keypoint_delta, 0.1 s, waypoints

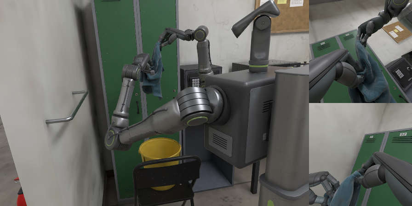R 30 27 1271, -75 63 18, -52 -74 44, 0, tips 21 47 149, 27 63 150, 8 60 151, -15 57 145, -32 60 130. L -34 149 1239, 25 49 84, -13 87 -47, 2, tips 14 -44 148, 25 -61 150, 7 -67 153, -15 -58 145, -33 -60 130. Camera 1400, -2 29 96, 100 6 0

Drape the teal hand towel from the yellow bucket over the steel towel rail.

R494492496504501508503501507t501538481i496477490m497488493r500501500l500500500 L505503503505492503504500499t507464484i498523489m500518490r500500500l500499500
